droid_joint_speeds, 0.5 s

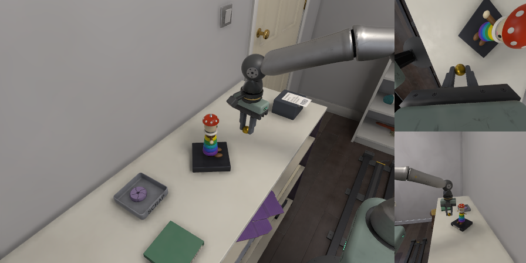R joints 25 23 39 95 -16 67 -66, 544 39 159, 1 0 -100, 99 -12 1, 25. Torso joints 399. Camera 243 680 701, 49 -60 -63, -79 -62 -2

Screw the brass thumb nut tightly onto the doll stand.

[-0.08, 0.09, 0.12, -0.55, -0.06, 0.50, -0.54, 0.87, 0.000]
